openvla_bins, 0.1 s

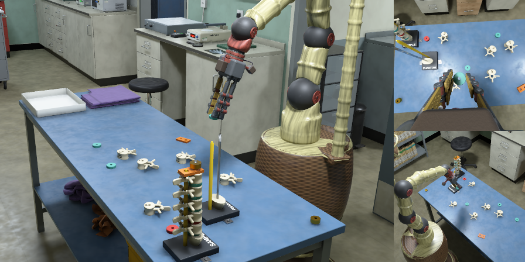R 60 -68 1576, -33 93 18, -49 -33 81, 35. Base. Camera 749, 2 -94 -35

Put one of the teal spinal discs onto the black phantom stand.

129 126 103 128 128 128 45 128 128 128
